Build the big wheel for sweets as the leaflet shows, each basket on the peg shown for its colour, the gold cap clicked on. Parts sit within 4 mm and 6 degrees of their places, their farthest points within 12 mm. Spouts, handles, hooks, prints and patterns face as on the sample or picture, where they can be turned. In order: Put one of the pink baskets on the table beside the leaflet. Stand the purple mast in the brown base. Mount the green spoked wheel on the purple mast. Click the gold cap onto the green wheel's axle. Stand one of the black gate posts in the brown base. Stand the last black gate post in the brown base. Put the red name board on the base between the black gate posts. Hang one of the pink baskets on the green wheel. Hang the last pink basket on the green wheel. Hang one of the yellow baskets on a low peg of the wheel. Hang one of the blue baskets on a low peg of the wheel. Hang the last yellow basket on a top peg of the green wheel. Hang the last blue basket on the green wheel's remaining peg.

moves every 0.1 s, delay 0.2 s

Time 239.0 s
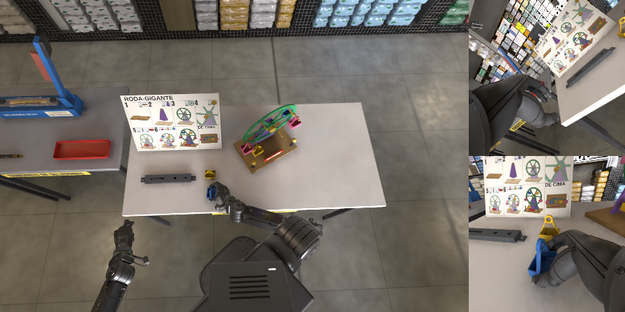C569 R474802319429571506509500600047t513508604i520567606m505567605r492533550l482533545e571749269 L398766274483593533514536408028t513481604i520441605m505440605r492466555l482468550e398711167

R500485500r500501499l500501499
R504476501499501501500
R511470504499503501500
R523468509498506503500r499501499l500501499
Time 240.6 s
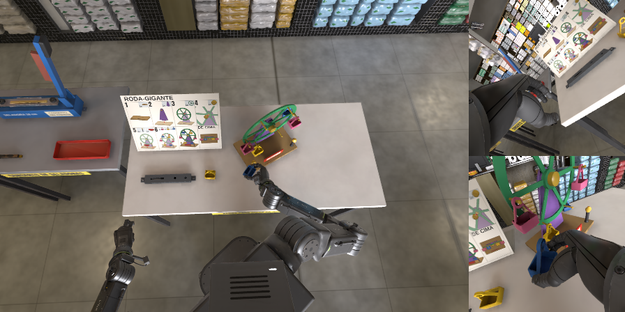C569 R523773339430563535558521579047t513508604i520567605m505567605r491536547l482535543e601728263 L398766274483593534514536408028t513481604i520441605m505440605r492466555l482468550e398711167

R548512540494522503500e497502511
R542515546495522502500e491509520
R537517550495522501500e485514527
R533519551495520500500e482515531
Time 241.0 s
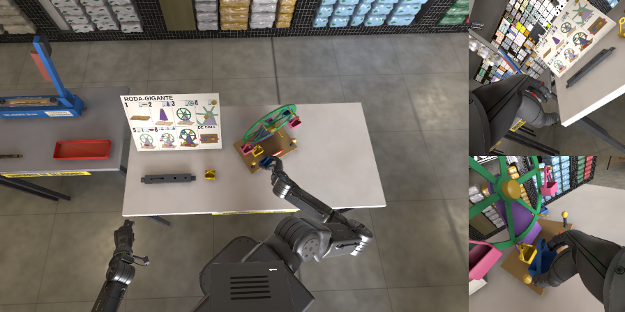C569 R540776353438563547575528560047t513508604i520567605m505567605r491536547l482535543e601727266 L399766274482593534514536408028t513481604i520441605m505440605r492466555l482468550e398710167

R531520549496517499500e481513532
R527520542497513499500e484510528
R523519533e487506522
R519518525499505500500e491503517
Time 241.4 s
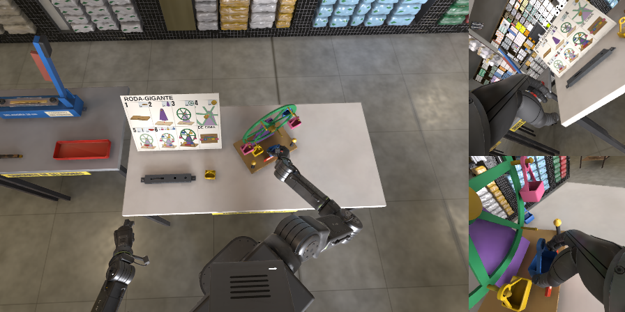C569 R551783370449566555585531543047t513508604i520567605m505567605r491536547l482535543e596731276 L398766274482593533514536408028t513481604i520441605m505440605r492466555l482468550e398711167

R517516520500502500500
R514512514
R508507508
hold
